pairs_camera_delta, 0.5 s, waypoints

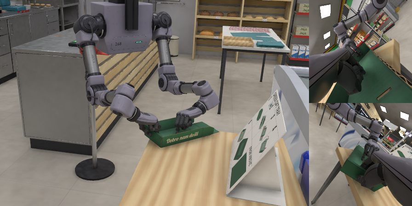R -18 140 1509, 18 87 45, 86 -37 37, 0, tips 15 45 121, 22 60 125, 5 61 124, -12 43 56, -28 40 52. L 114 135 1576, -31 95 -7, 80 30 53, 0, tips 21 -44 80, 21 -51 126, 5 -43 74, -11 -40 66, -27 -38 60. Base. Camera 693, 3 -93 -35

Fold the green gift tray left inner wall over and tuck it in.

R: position x=+1 y=+12 z=+6 rotation rx=-3.3 ry=-2.0 rz=+6.1 grip=+2 thumb thumb_x=+0 thumb_y=-1 thumb_z=+0 index index_x=+0 index_y=+1 index_z=+0 middle middle_x=+0 middle_y=+1 middle_z=+0 ring ring_x=+0 ring_y=-1 ring_z=+1 little little_x=+0 little_y=+0 little_z=+0 | L: position x=-1 y=+1 z=+1 rotation rx=+0.3 ry=-0.4 rz=-0.1 thumb thumb_x=-1 thumb_y=+0 thumb_z=+0 index index_x=+0 index_y=-4 index_z=+1 middle middle_x=+0 middle_y=+0 middle_z=+0 ring ring_x=+0 ring_y=+0 ring_z=+0 little little_x=+0 little_y=+0 little_z=+0 | base forward=+0 left=+0 turn_left=+0.0
